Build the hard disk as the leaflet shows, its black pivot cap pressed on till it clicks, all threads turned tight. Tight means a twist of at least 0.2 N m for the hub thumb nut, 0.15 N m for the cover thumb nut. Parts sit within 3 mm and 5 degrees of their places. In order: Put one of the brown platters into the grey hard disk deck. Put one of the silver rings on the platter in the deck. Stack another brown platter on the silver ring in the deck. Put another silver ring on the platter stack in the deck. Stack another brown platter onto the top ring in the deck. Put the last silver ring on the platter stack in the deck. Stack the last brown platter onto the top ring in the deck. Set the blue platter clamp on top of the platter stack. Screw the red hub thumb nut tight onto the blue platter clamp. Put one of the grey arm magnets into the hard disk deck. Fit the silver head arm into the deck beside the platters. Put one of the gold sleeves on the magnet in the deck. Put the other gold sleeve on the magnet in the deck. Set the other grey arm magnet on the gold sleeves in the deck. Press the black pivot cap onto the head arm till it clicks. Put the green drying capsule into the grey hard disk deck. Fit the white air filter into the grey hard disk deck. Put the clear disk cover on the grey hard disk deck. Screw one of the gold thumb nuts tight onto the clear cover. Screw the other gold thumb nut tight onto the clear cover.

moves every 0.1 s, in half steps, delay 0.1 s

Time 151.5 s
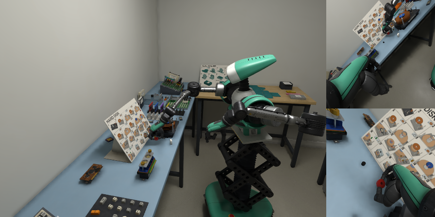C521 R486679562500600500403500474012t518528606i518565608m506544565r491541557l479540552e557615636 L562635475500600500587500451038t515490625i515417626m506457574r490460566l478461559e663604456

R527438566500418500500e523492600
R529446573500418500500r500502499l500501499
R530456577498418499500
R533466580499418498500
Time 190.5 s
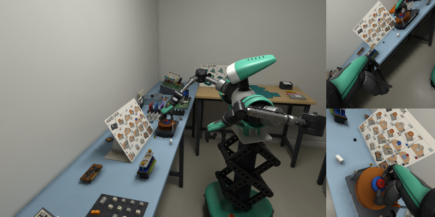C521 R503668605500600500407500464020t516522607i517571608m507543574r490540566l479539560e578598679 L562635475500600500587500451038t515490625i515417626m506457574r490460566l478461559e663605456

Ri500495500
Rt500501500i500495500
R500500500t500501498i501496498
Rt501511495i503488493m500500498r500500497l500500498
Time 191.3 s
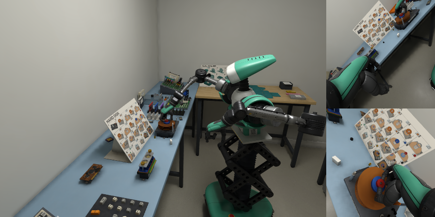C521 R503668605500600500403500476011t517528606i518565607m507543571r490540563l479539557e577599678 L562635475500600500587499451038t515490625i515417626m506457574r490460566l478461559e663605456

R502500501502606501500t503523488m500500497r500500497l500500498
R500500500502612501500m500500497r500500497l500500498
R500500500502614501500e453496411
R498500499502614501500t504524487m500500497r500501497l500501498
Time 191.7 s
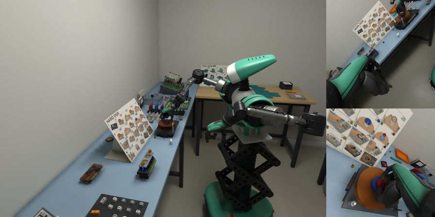C521 R504668605500600499414501551011t516528607i519564608m507544567r491540559l479540554e569597666 L562635475500600500587500451038t515490625i515417626m506457574r490460566l478461559e663605455

R498502499502614499500e462506402
R498502501501614498500i504477485m500500497l500501498
R496502501500614500500m500501498r499501499e474528416
R496502501500614500500
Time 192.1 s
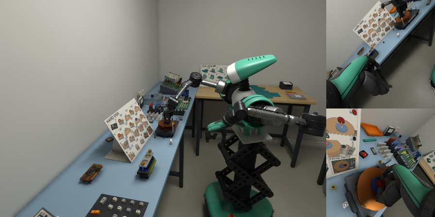C521 R505668604500600500480500598011t515528607i518564608m507544564r491541557l479541552e561599647 L562635475500600500587500451038t515490625i515417626m506457574r490460566l478461559e663605455

R495502503501614498500
R497502503501598498500t507524487m500501499r500501499l500501499e491536439
R497502503500554500500
R497502503500518500500
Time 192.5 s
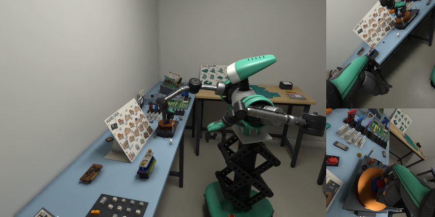C521 R504668604500600500550500586012t513528607i518565608m507545563r490542556l478542551e558607632 L562635475500600500587500451038t515490625i515417626m506457574r490460566l478461559e663605455

hold
hold
R499500502500500500500
hold
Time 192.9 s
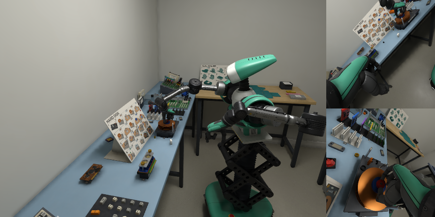C521 R504668604500600500553500585012t513528607i518565609m507545562r490542556l478542551e557608630 L562635475500600500587500451038t515490625i515417626m506457574r490460566l478461559e663605455

hold
Rt509524487r500501500
R500500500500500500500
hold
hold
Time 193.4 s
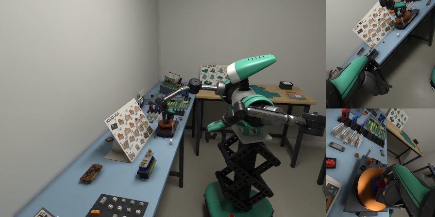C521 R505668604500600501552500585012t514528607i518565609m507545562r490543556l478542550e557608631 L562635475500600500587500451038t515490625i515417626m506457574r490460566l478461559e663605455

hold
R497500503t506520491i504481489
R496502505498494499500t502508497i501492497
R496502507498460499500t500499500i501500500
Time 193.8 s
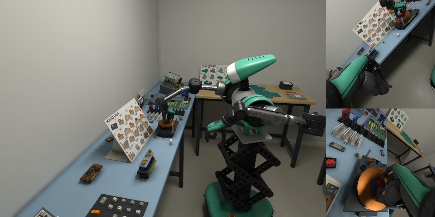C521 R505668604500600501552500586012t515528607i517565608m507545562r490543556l478542550e558607631 L562635475500600500587500451038t515490625i515417626m506457574r490460566l478461559e663605455

R496502507500422500500i500501500
R496500505500402500500t499498500i500502500e513456556
R501500504501396498500t499498500i500503500
R503500503501394498500t499494501i500507500m500500501r500499501l500500501
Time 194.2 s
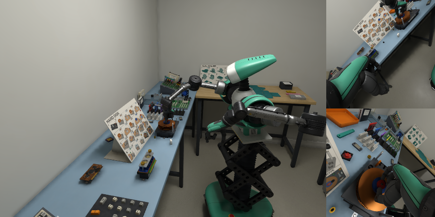C521 R504668604499600500507500600014t516526607i517566608m507545562r490543556l478542550e559602639 L562635475500600500587500451038t515490625i515417626m506457574r490460566l478461559e663604455

R503500503498394499500t499494499i499506499m500499505r500497503l500498504e527470579
R501500502498396499500t500495498i499505499m500498507r500498506l501497504
R500500500500402500500t501499499m500498507r500500505l500499504
R500498500500438500500t502502500i499500500m500500506r500500503l500500502
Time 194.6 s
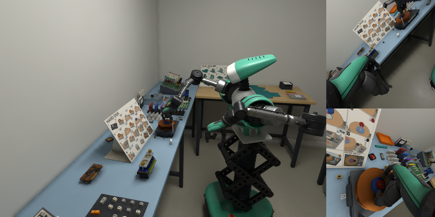C521 R504668605500600500435500576024t515520607i517572608m507544567r490541559l478540554e564596655 L562635475500600500587500451038t515490625i515417626m506457574r490460566l478461559e663605455

Ri500499500m500500505r500500502l500500502
Rr500500502
Rt500501500r500500502l500500502
R500500500500500500500r500500502
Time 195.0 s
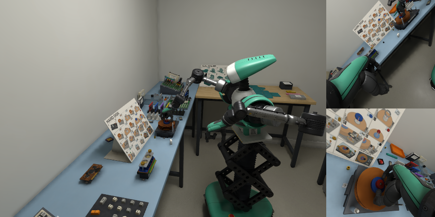C521 R504668605500600500417500556021t517521607i517572607m507543574r490541563l478540556e567595662 L562635475500600500587500451038t515490625i515417626m506457574r490460566l478461559e663605455

R500500500r500500502l501500502
hold
Rr500499501
Rl500499501
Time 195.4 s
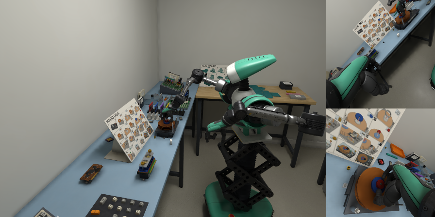C521 R504668605500600500417500555021t517522607i517572607m507543574r490541565l479540559e567595662 L562635475500600500587500451038t515490625i515417626m506457574r490460566l478461559e663605455

R501500498
Rl500500501
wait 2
Rt501505500i501495500
hold
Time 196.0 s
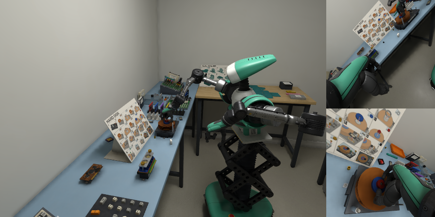C521 R504668605500600500417500556021t517522607i517572607m507543574r490540566l479539560e567596661 L562635475500600500587500451038t515490625i515417626m506457574r490460566l478461559e663605455

hold
Ri500495501
Rt499497500
Ri500495500
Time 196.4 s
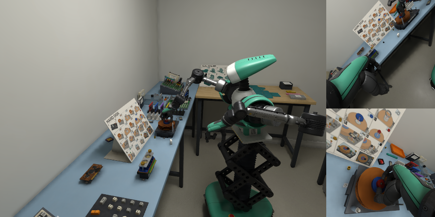C521 R504668605500600500417500555013t517526607i517566608m507543574r490540566l479539560e567596661 L562635475500600500587500451038t515490625i515417626m506457574r490460566l478461559e663605455

Rt500507497i501493496m500500499r500500499l500500499
R502500499t502518493i503485491m500500497r500500497l500500497
Rt503525489i505480486l501500497e501496498
Rm500500497r500500497
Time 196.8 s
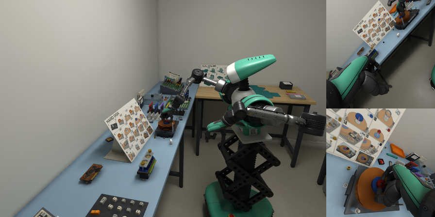C521 R504668605500600500417500556012t517527606i518564608m507543572r490540564l479539558e567596661 L562635475500600500587499451038t515490625i515417626m506457574r490460566l478461559e663605455

R501498498500524500500t503524488i505477485m500500497r500500497l501501498
R500500500500564500500m500500497l501500498e478502448
R502500501500594500500m500500497r500500497l500500498
R502500499502604501500m500500497r500500497l500500498
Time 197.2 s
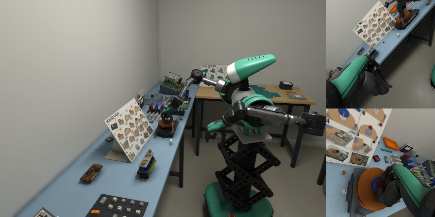C521 R504668605500600500437500578011t514527607i518564608m507543568r491540561l479540555e565595656 L562635475500600500587500451038t515490625i515417626m506457574r490460566l478461559e663604455

R502500499502604501500e473530421
R500500500500604500500m500500497r500501498l500501498
R500500500500604500500
R500502500500604500500e487540436
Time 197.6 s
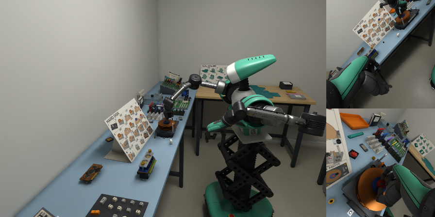C521 R504668604500600500509500600011t512528607i519565608m507543565r491540558l479540553e559601640 L562635475500600500587499451038t515490625i515417626m506457574r490460566l478461559e663605455

R502502499500582500500t509523487m500501498r499501499l500501498
R500500500500542500500
hold
Rt510523487m500501500r500501499
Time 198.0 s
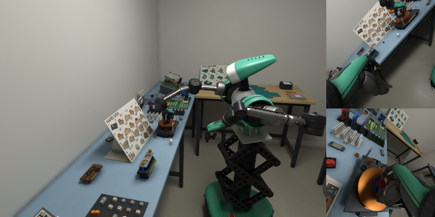C521 R504668604501600500553500585011t512528607i519565608m507544563r490541557l478541551e557608631 L562635475500600500587499451038t515490625i515417626m506457574r490460566l478461559e663605456

hold
Rt505513495i501487494 L494506513500504500500t500506500i500494500
Rt499500500i500499500m500499500r500499501 L483514537500514500500
Rt500499500i500501500 L469524564500524500500
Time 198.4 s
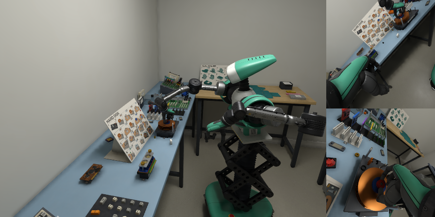C521 R504668604500600500552500585012t511528607i518565608m507545563r490542556l478541551e557608631 L561636477500600500586500449042t515492625i515414626m506457574r490460566l478461559e662605455

Rt500498500i500502500 L457532590500532500500
R500500500t501497500i500502500 L451538605500538500500
R500498500t500496500i500503500 L449538610502540501500
R500486500t502494500i499506499m500500504r500500502l500498502e504486499 L449538612502540501500
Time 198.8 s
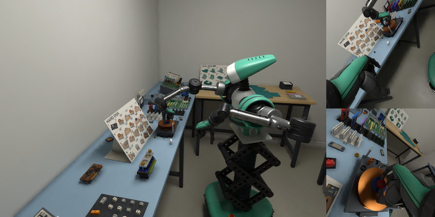C521 R504668604500600500553500585015t511526607i519567609m507544563r490541557l478541551e557608630 L552643496501600499571499429047t515496625i515411626m506457574r490460566l478461559e647608449

R501464502t504497499i499505499m500500506r500499506l500498505e506466495 L449538612500538500500
R510454515500486500500m500501507l500499504e510452524 L450538608499538502500
R529462537500460500500t503501500i499500500m499500506r500500503l500500503e517438570 L450538606501538502500
R544468556500440500500t502501500m499499505r500500502e534422597 L453542605501538502500
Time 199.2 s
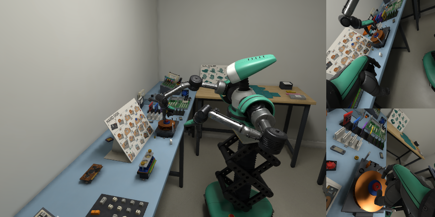C521 R506661606500600500546500589022t515522606i518572608m507544569r490540562l478540555e559602632 L541651519501600499547499412047t515496625i515411626m506457574r490460566l478461559e619620448

R553468569500430500500r500500502l500500502e550420608 L455548606501538502500
R557468571500426500500t501500500m500500502e562436616 L461552591500534500500
R557462569500422500500r500500502e574452619 L471548563500528500500
R559464569501422498500r500500502l501500502e581480623 L486540535501518502500
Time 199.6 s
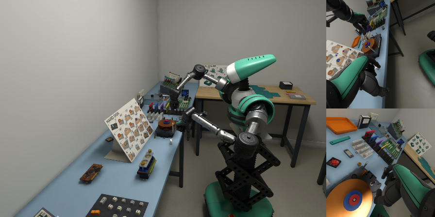C521 R516654621499600499495501600020t516522607i517572608m506543574r490540564l478540557e569586655 L532662540501600499523499403047t515496625i515411626m506457574r490460566l478461559e595631459

R559462569501424498500e591504626 L494518515501508502500
R557462569500424500500e607522627
R557466571500424500500l500500501
R555466568502424501500 L502500499
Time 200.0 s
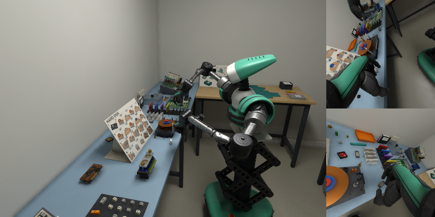C521 R528647636499600499441501581020t516522607i517572608m506544574r490540566l479540559e589585682 L530666543500600500517500401047t515496625i515411626m506457574r490460566l478461559e590634463

R553466567502426501500e627616595
R553468567501426498500e623638571
R554470572501426498500
R556470574502424499500
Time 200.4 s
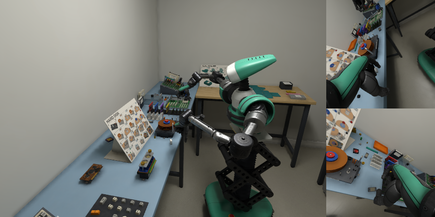C521 R540640650500600499407500538020t516522607i517572608m506544574r490540566l479540559e616608702 L530666543500600500517500401047t515496625i515411626m506457574r490460566l478461559e591634462

R557470575502424499500
R556472574501424498500
R556478572500424500500e556554485
R550488566500430500500
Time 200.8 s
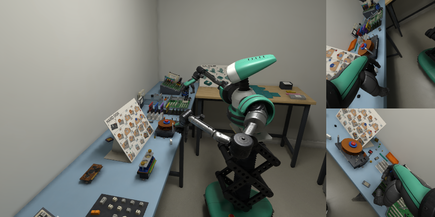C521 R552633666500600499402500483020t516522607i517572608m506544574r490540566l479540559e636631703 L530666543500600500517500401047t515496625i515411626m506457574r490460566l478461559e591634462

R539502553502446499500
R524508534502464499500
R511508513501482498500
hold
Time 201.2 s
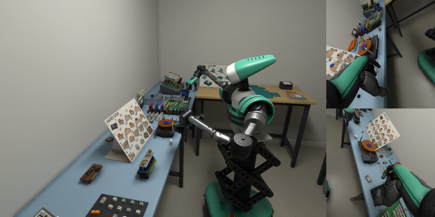C521 R559634675500600499414499450020t516522607i517571608m506544574r490540566l479540559e643637701 L530666543500600500517500401047t515496625i515411626m506457574r490460566l478461559e590635462

hold
hold
hold
B499496501
B498491503
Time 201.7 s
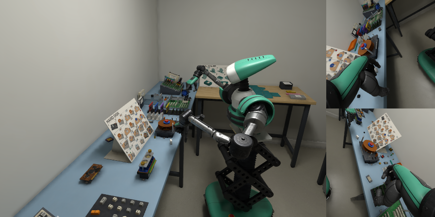C521 R559634675500600499414500449020t516522607i517572608m506544574r490540566l479540559e643637701 L530666543500600500517500401047t515496625i515411626m506457574r490460566l478461559e590635462

B497486505
R502500507 B496482506
B494477507
B493472508
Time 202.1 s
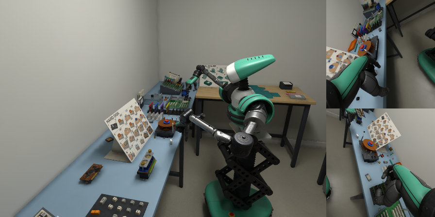C521 R559634680501600500415500448020t516522607i517572608m506544574r490540566l479540559e642637706 L532666547500600500518500402047t515496625i515411626m506457574r490460566l478461559e593635467

B492468510
B491464512
B491460513
B490457513
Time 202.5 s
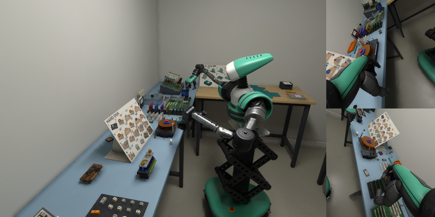C521 R559633690501600500416500446020t516522607i517572608m506544574r490540566l479540559e642637720 L536666557500600500521500402047t515496625i515411626m506457574r490460566l478461559e599635479

B489454514
B489451516
B489449517
B488448516
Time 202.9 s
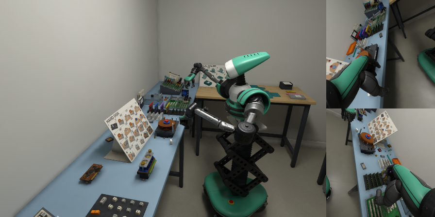C521 R559633707500600500419500442020t516522607i517572608m506544574r490540566l479540559e639637739 L541666572500600500525500403047t515496625i515411626m506457574r490460566l478461559e607635497

B487447516
B487446517
B487445518
B487445517
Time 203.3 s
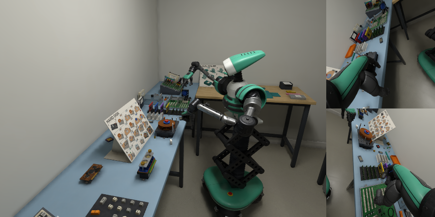C521 R557634725501600500422500438020t516522607i517572608m506544574r490540566l479540559e636637762 L546666590500600500530500405047t515496625i515411626m506457574r490460566l478461559e616635518

B488446517
B488448517
B488449516
B489451515
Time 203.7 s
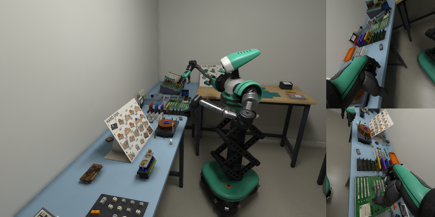C521 R554634744501600499425500434020t516522607i517572608m506544574r490540566l479540559e631637785 L550666609500600500535500406047t515496625i515411626m506457574r490460566l478461559e624635540

B490454515
B490457514
B490460512
B491464511
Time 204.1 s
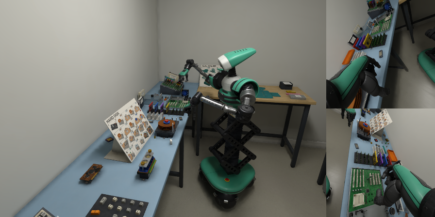C521 R551634760501600499428500431020t516522607i517572608m506544574r490540566l479540559e626637804 L553666625500600500539500408047t515496625i515411626m506457574r490460566l478461559e630635560

B492468510
B493472509
B494477508
B496482506
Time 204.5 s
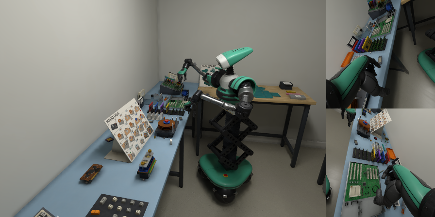C521 R548634772501600499430500429020t516522607i517572608m506544574r490540566l479540559e622637818 L554666636500600500542500409047t515496625i515411626m506457574r490460566l478461559e633635574

B497486504
B498491503
hold
hold
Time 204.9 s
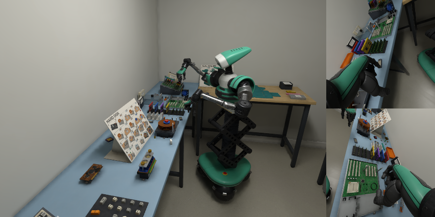C521 R547634777501600499431500428020t516522607i517572608m506544574r490540566l479540559e620637824 L555666641500600500543500410047t515496625i515411626m506457574r490460566l478461559e635635580

hold
L487506515500508500500
L470512537500516500500
L451516561500524500500
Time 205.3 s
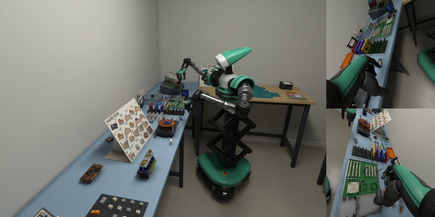C521 R547633776501600500431500427020t516522607i517572608m506544574r490540566l479540559e620637824 L554666642500600500542500409047t515496625i515411626m506457574r490460566l478461559e633635581

L439520574500530500500
L434524579500532500500
L437530575499532502500
L454536558499528502500
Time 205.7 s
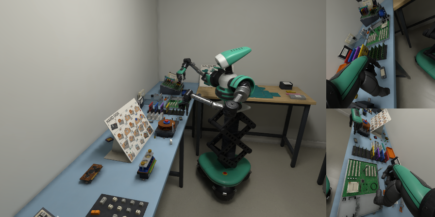C521 R547634776501600500431500427020t516522607i517572608m506544574r490540566l479540559e620637824 L542671656501600500522500402047t515496625i515411626m506457574r490460566l478461559e615639592

L473538536499522502500
L487530515499512502500
L497518503e497500503
hold
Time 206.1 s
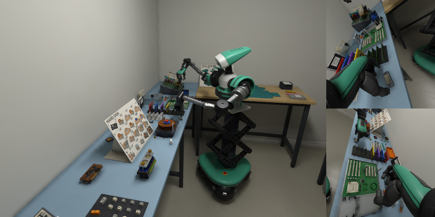C521 R547634777501600500431500427020t516522607i517572608m506544574r490540566l479540559e620637824 L535678665501600500506500400047t515496625i515411626m506457574r490460566l478461559e605642603

hold
L500500500
hold
hold
hold
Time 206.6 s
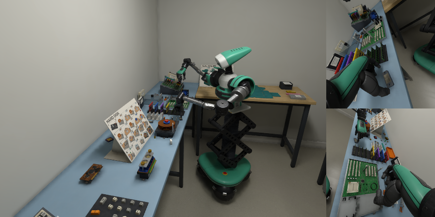C521 R547634776501600500431500427020t516522607i517572608m506544574r490540566l479540559e620637824 L535679665500600500506500400047t515496625i515411626m506457574r490460566l478461559e605641602

hold
L502520501
L502540501
L502542501
L500530500
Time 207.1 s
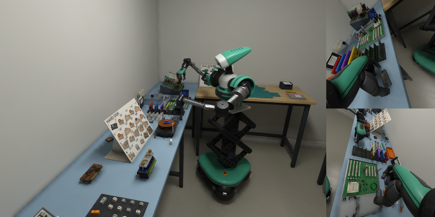C521 R547634776501600500431500427020t516522607i517572608m506544574r490540566l479540559e620637824 L535685665500600500506500400047t515496625i515411626m506457574r490460566l478461559e606643603

L500514500502500501500
L501508498
hold
Lt500498500i500502500
L501506498t500495500i500505500m500500497r500500497l501500498
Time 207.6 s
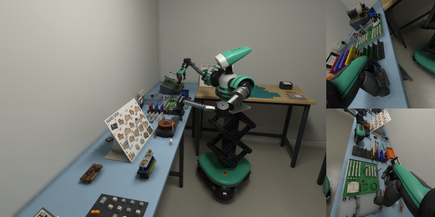C521 R547634777501600500431500427020t516522607i517572608m506544574r490540566l479540559e620637824 L535687665500600501506501400047t515496625i515411626m506457574r490460566l478461559e607645603

L501504498t500494500i500506500
L500502500m500500497r500500497l501500497
Lt501493500i501507500m500500497r500500497
Lt501494500i501507500m500500497l500500498
L501502498t501494500i501507500m500500497r500500497l500500498
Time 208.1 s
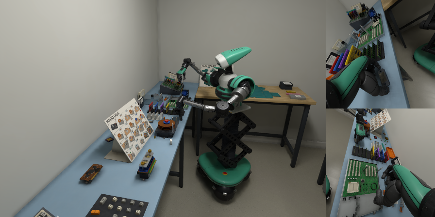C521 R547634776501600500431500427020t516522607i517572608m506544574r490540566l479540559e620637824 L535687665500600501506501400041t515492625i515415626m506456571r490460562l479461557e607645603

Lt500493500i500507500m500500497l500500498
Lt500493499i500507499m500500497r500499498l500499498
Lm500500497r500499498
Lt500493499i501507499m500499498l500499498
